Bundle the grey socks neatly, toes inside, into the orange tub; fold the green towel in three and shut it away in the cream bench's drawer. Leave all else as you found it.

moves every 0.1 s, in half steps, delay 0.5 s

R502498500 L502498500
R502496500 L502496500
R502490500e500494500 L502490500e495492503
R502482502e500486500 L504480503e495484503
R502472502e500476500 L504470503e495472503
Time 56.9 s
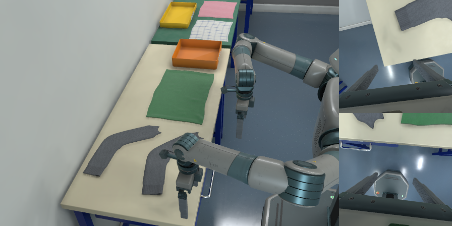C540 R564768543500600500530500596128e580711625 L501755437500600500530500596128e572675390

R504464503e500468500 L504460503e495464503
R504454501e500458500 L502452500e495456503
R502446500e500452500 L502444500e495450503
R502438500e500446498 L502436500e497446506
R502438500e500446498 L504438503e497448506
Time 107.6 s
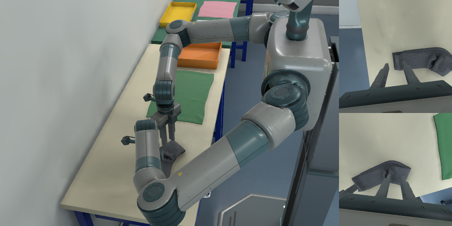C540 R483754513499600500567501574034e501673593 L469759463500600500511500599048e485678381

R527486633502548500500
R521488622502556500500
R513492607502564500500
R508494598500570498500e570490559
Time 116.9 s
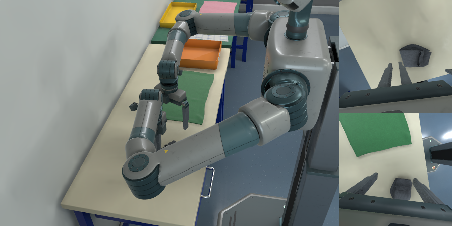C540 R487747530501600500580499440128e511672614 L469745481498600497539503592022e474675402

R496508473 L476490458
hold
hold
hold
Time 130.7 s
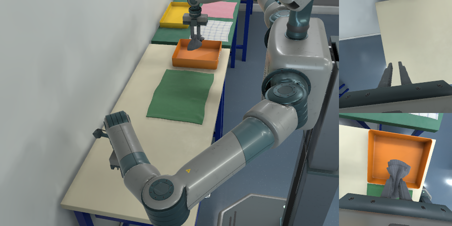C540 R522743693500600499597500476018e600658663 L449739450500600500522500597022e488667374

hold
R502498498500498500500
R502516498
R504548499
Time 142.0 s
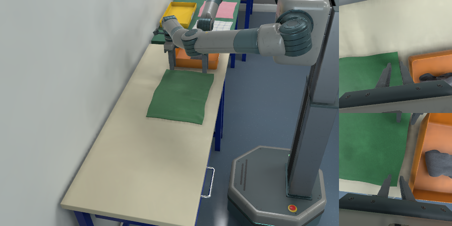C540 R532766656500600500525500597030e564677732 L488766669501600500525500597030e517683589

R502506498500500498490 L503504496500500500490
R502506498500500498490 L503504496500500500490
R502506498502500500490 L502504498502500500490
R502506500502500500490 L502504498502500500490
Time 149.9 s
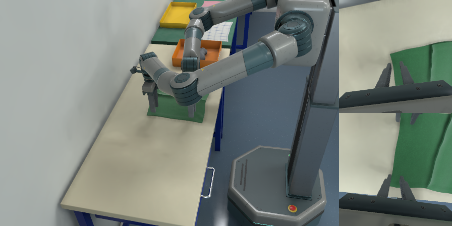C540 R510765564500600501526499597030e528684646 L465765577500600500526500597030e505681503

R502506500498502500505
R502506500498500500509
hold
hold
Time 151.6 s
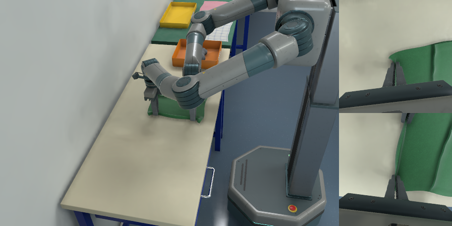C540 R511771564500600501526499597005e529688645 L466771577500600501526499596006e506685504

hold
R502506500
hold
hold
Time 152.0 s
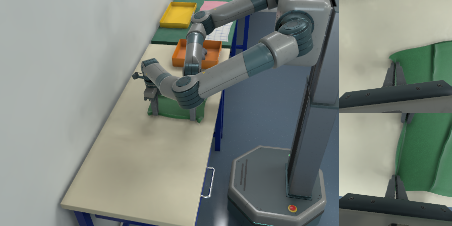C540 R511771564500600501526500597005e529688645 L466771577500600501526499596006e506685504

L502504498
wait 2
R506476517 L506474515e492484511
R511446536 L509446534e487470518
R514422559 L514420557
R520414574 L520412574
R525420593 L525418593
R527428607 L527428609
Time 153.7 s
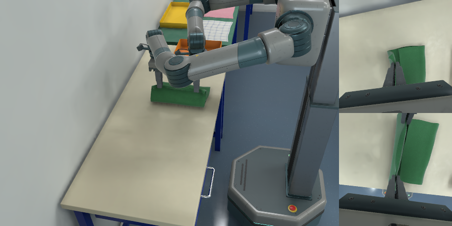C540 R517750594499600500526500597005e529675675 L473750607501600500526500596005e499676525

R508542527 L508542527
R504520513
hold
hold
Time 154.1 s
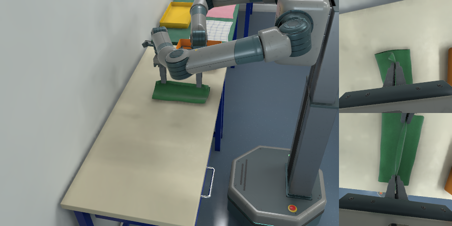C540 R521758612500600500526500597005e535678693 L477758625500600500526500596005e500680542

hold
hold
hold
L502498502
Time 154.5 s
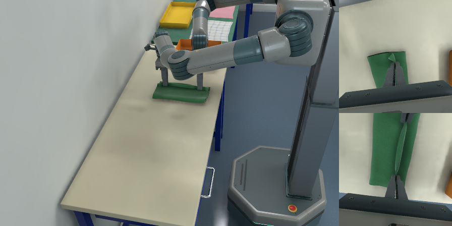C540 R523765617500600500526500597005e539683698 L478765630500600500526500596005e502685549

hold
hold
hold
R505498511500500500528 L505498509500500500527
R507496519 L507494519
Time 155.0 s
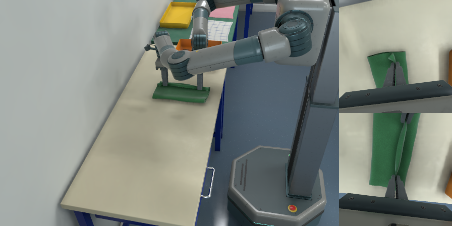C540 R523765617500600500526500597005e539683698 L478765630500600500526500596005e502685549

R510484528 L508482525
R512466532500502500500 L507464521
R511444538500506500500 L505444497500506500500e490466497
R511428550500514500500 L501432464500516500500
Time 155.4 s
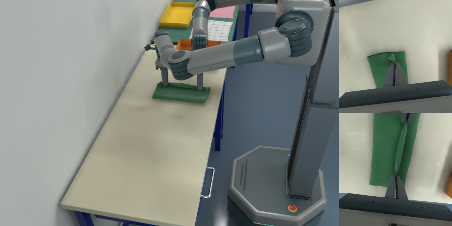C540 R523765617500600500526500597006e539683698 L478765630500600500526500596005e502685549

R513422577500530500500 L496438417500528500500
R514428601500544500500 L495450382500538500500
R506440614500558498500 L502464361500546500500
R496452613500568498500 L512472358498552502500e500478361
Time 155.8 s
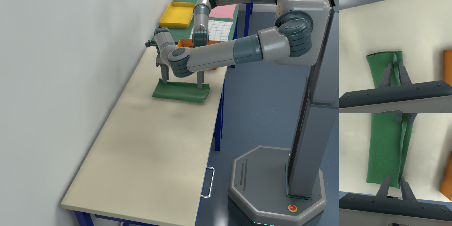C540 R524762622500600500527500596033e541681702 L479761634500600500527500596032e503684552

R485466605500576498500 L529486359495564505500e508478364
R476476596502580500500 L542496361494574511500e516476365
R469486590502582500500 L554504362494580513500
R465488590502584500500 L562508364494582515500
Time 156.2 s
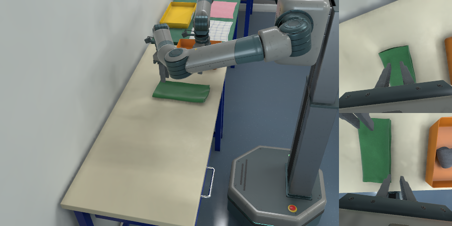C540 R526749636499600500545500589033e547673715 L478751619499600500543500590032e499677540

R463490590500584500500 L566510364494584515500
R463490590500584500500 L568510366494584515500
R463490590500584500500 L568510368494584515500
R463490590502584500500 L570510369492582515500
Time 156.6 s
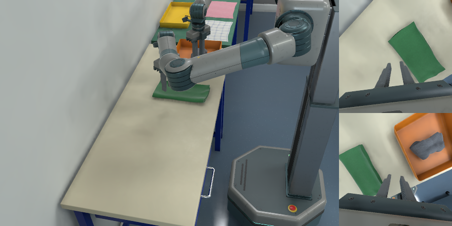C540 R523743655500600500580500560033e559668729 L482749595494600500575505566032e500673515

R463490590502584500500 L569510371494582515500
R463490590502584502500 L566508376494578513500
R462490592502584502500e522490515 L550506408495558509500
R465490586502578502500 L530504446497536506500
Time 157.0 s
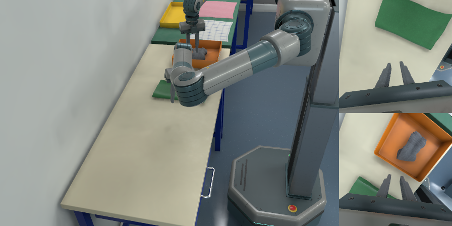C540 R516742671500600499599500512033e568668736 L493751571484599502597516521032e508671489

R475492561502554500500 L513502478
hold
hold
R502498500
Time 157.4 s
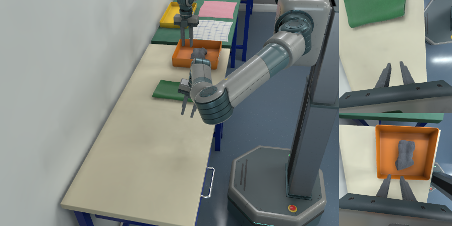C540 R509740687500600500592499460033e574667741 L505753548477597509593525473032e525668463

R504496499500500502500
hold
R502498500
hold
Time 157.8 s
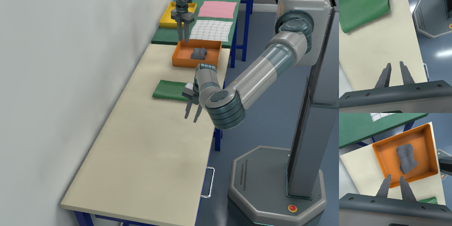C540 R505739697501600500576499435033e576666742 L507753544476597510589526463032e532667455

B500500508
B500500522
B500500537
B500500549
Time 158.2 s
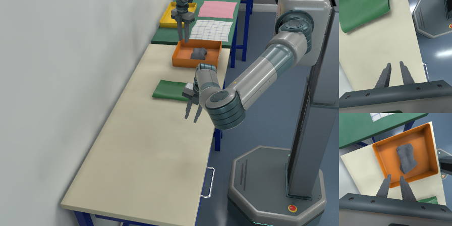C540 R505739696500600500576500435033e576665742 L507753544476597510589526463032e532667455

B500500560
B500500567
L502498500 B500500571
B500500571
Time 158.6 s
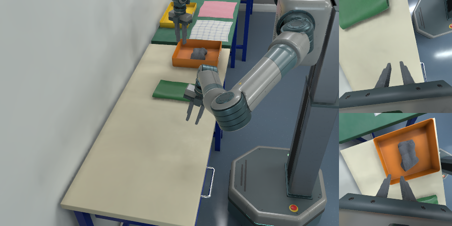C540 R500739691500600500578500438033e572666741 L509753539476597509591526467032e536667452

B500500567
B500500559
B500500549
B500500537
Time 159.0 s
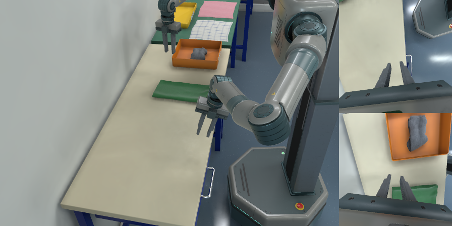C540 R483739664500600500589500454033e546666727 L521753516475597505595526484032e562667437

B500500522
hold
hold
hold
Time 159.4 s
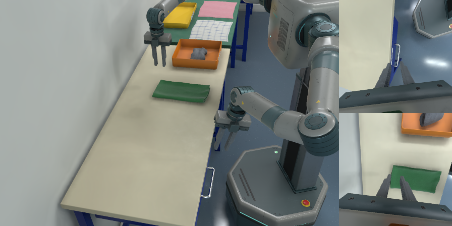C540 R472739633500600500596500472033e520665707 L537753495474597500597526503032e593667426

hold
hold
L492546501502510514504
L481592503502518531500
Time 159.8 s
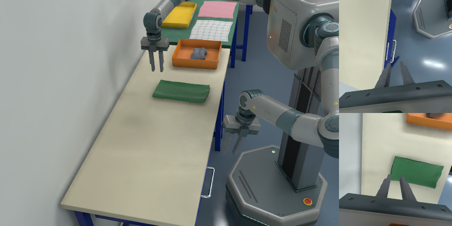C540 R470739624500600500597500477033e512665698 L542753490474597499596526508032e606667423

L479626505502524541500
L479630505502526545500
L481630507504528545500
L480628509502528545500
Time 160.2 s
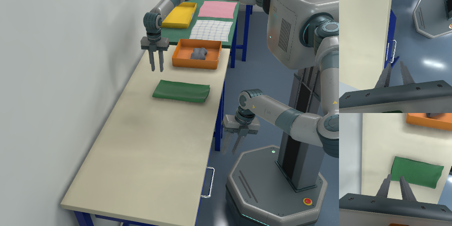C540 R470739624500600500597500477033e512666698 L542753490474597498596526508032e605667423

L478616511502526539500e523582524
L474602512502520531500e506576527
L468582512501512518500
L466566513
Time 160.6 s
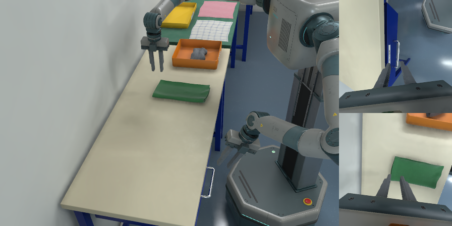C540 R470739624500600500597500477033e512666698 L537774491453588505588547496036e612678424

L462554511
L462546511
L475532508
L487514504
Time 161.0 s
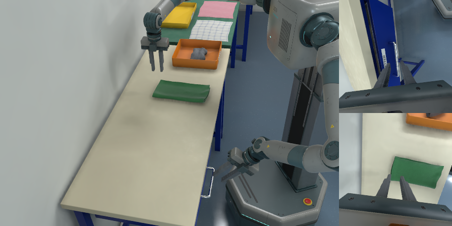C540 R470739624500600500597500477033e512665698 L532795492436576513574565485036e616692427

hold
hold
hold
L502498500500502500464
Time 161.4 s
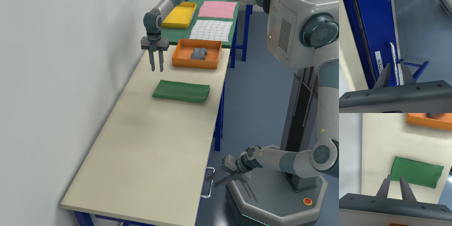C540 R470739624500600500597500477033e512665698 L525805494435574515573567484036e612701432

hold
hold
hold
hold
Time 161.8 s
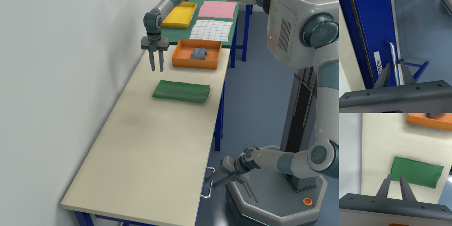C540 R470739624500600500597500477033e512665698 L525806494435574514573567484036e610702433

hold
L521500497500500498500
L540500492499500496500
L567502485497500490500
L590502481496500485500
L606502479496498483500
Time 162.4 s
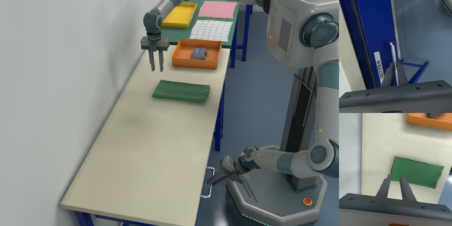C540 R470739625500600500597500477033e512665698 L524805494435575515573567483012e610702433

L613502476497498481500
L617504477497500479500e540462477
L617504477497500479500e539460479
L619504477497500479500e541462482
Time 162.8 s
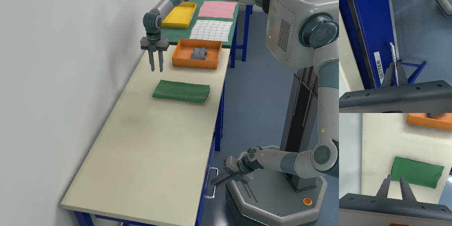C540 R469739625500600500597500477033e512665698 L530805493437576514574565483012e613701431

L621504477497500479500e545464484
L623504477497500479500e546466487
L623504477497500479500e544466488
L620504479497500479500
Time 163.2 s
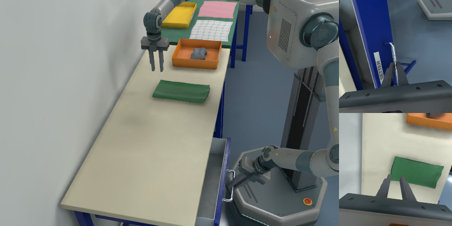C540 R470739624500600500597500477033e512665698 L549806488445583512580556481012e621695427

L614504480497500477500
L599504484497500481500
L580504489498500486500
L551504495
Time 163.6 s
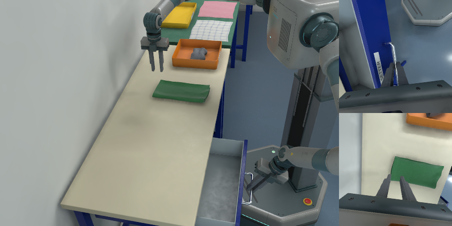C540 R470739624500600500597500477033e512666698 L569806484454588510586547480012e630688424

L528504502501500494500
hold
hold
hold
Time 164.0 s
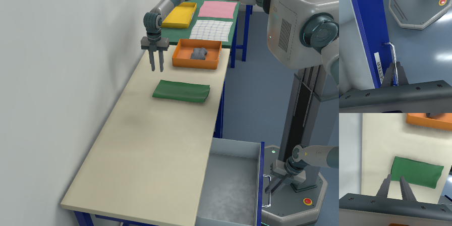C540 R470739624500600500597500477033e512666698 L587806479464593507591537479012e638682422

R502498502500500500522 L511490506503500496524
L516474504501500496500
L518440499499500492500
L516412498496500485500
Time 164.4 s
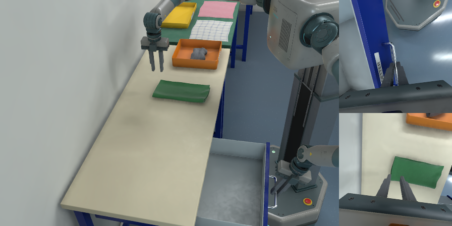C540 R470739624500600500597500477033e512666698 L591806478466594507591535479012e641681422

L508392499495498477500
L493390505494500469500
L455408520495500467500
L414432534494502469500e381522497
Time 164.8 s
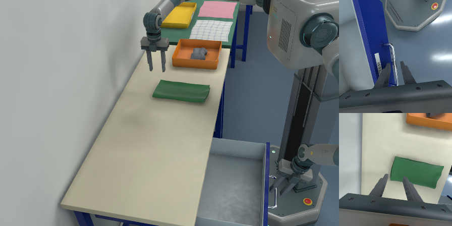C540 R470739624500600500597500477055e512666698 L593803479467594507592533479036e642679422

L384450546494502473500e332536504
L373456554493502477500
L373450566494500483500
L381440580
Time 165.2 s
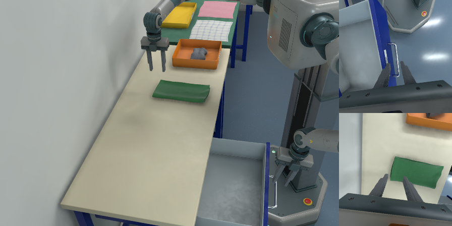C540 R470739625500600500597500477055e512666698 L593785478481598504596519479036e646669421

L389432593499500496500
L400430605
L412436621e341498568
L424446632500502500500e340500584
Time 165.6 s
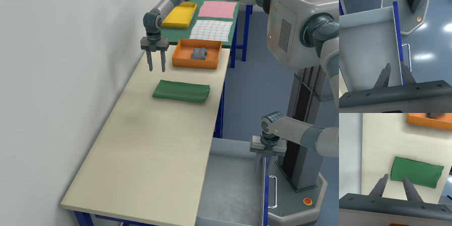C540 R469739624500600500597500477055e512666698 L574777486497600501597503478036e623674421

L438458647500504502500e342508602
L449470656e350516616
L458476662502504500500
L462478662502504500500
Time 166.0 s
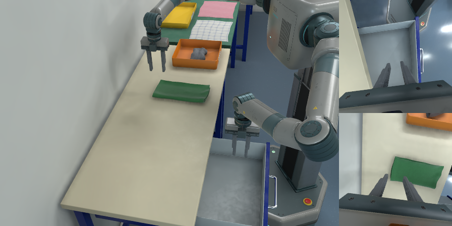C540 R470739625500600500597500477055e512665698 L554765503500600500598500478036e594676428

L462480662500504500500
L462480662500504502500
R504502499 L462480662502504502500
R504510499 L465480661502504500500
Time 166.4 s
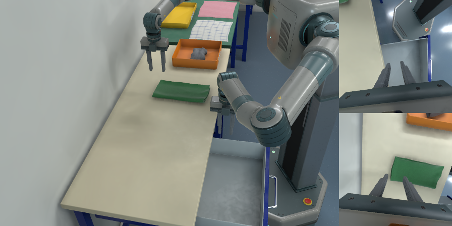C540 R469739625500600500597500477055e512665698 L543758529500600500597500476036e566677445

R506526501500504500500 L467484659502504500500
R506542501 L469490655502504502500
R506552503500506500500 L475500642
R506556501500506500500 L482508625502502502500e478506624
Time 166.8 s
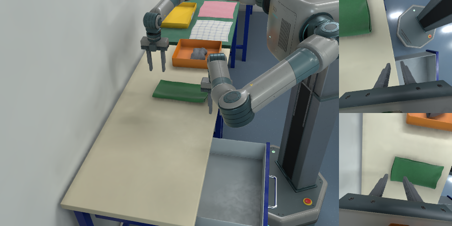C540 R469739625500600500597500477055e512665698 L535755558500600499597499474036e544680471

R506556501500506502500 L488518613
R508554499500506502500 L491520602
R506536501 L496516570
hold
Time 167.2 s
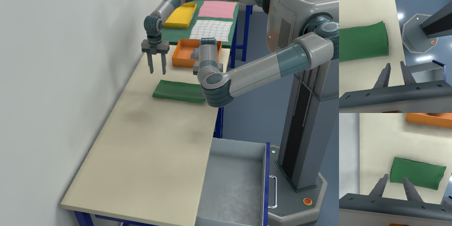C540 R470745625500600500597500475055e512667698 L529752586501600499596499472036e532680499

R502502498 L501502506
hold
hold
hold
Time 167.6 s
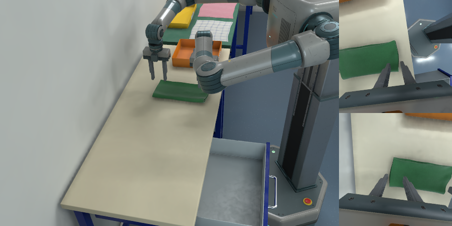C540 R471755626500600500596500472055e513672698 L527756607501600499596499471036e529682520

hold
hold
R503496496 L503498496
hold
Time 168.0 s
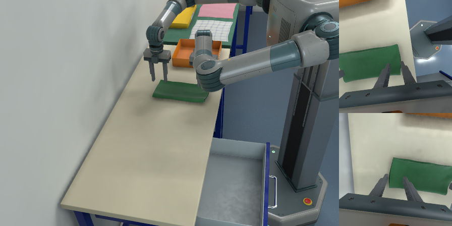C540 R471756625500600500596500471055e513674698 L527756609500600500596500471036e529683524

hold
hold
hold
R502522500499500492500 L504524501501498506518
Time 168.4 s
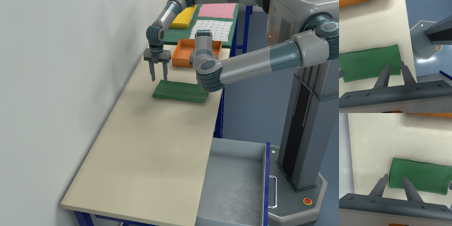C540 R471756626500600500596500471055e513674698 L527756609500600500596500471036e529683524

R502546498496498485500 L504548501504498515500
R502564498495498481500 L504564501505498519500
R502564498494498483500 L502562502506498517500
R503552496 L502552500505498511500
R502538498 L502538500503500507500
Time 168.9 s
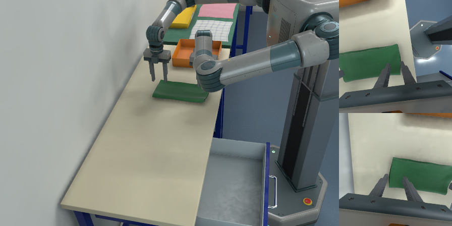C540 R471756625500600500596500471055e513674698 L526756609500600500596500471036e529683524

R502520498500500500500 L502520498
hold
hold
hold
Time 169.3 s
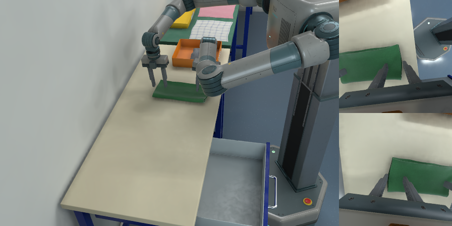C540 R471766625510599497596490472055e512679694 L527766609491600502596509472054e531689523

R513504496500500500490 L492506501498500498460
R521504495500500500490 L485506504500500498460
R521504495500500500490 L483506504500500500460
R512502498500500500490
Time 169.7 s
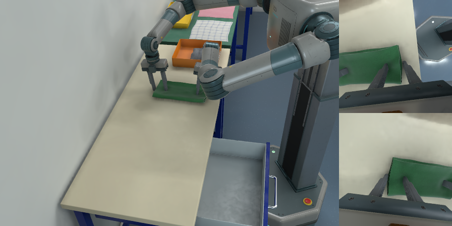C540 R471770625512599497595488472055e512681693 L527771609488599504595513473054e532692523

R506502499500500500490 L494504499
R502502498500500500490 L503504496498500498490
R502502500502500500490 L507506497499500496491
R500502500502500502490 L505506497498500498490
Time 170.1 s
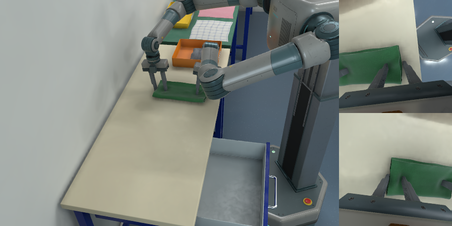C540 R472770625511599496595488472044e512681694 L526771610488599503595512472055e532692523

R498502500502500502490 L507508497499500496493
R498502502500500502491 L507508497500500498492
R496502501500500502491 L507508497500500498493
R496504501502502502493 L507508497498500498493
